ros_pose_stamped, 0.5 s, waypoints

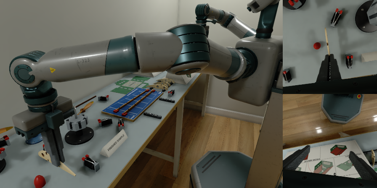R 442 -100 189, 0 0 -100, 0 100 0, 128. L 212 925 70, 0 0 -100, 32 -95 0, 3. Base. Camera -237 1002 433, 69 -60 -40, -66 -75 -2
right_pose: {position: {x: 0.4425, y: -0.0998, z: 0.1889}, orientation: {x: 0.000, y: -1.000, z: 0.001, w: 0.002}}
right_gripper: {position: 0.1280}
left_pose: {position: {x: 0.2121, y: 0.9245, z: 0.0703}, orientation: {x: -0.987, y: -0.160, z: -0.002, w: 0.002}}
left_gripper: {position: 0.0032}
base: {forward: 0.0000, left: 0.0000, turn_left: 0.000}

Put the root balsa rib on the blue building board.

right_pose: {position: {x: 0.4425, y: -0.0998, z: 0.1888}, orientation: {x: 0.000, y: -1.000, z: 0.001, w: 0.001}}
left_pose: {position: {x: 0.2416, y: 0.8500, z: 0.1362}, orientation: {x: -0.989, y: 0.149, z: 0.000, w: 0.001}}
left_gripper: {position: 0.0000}
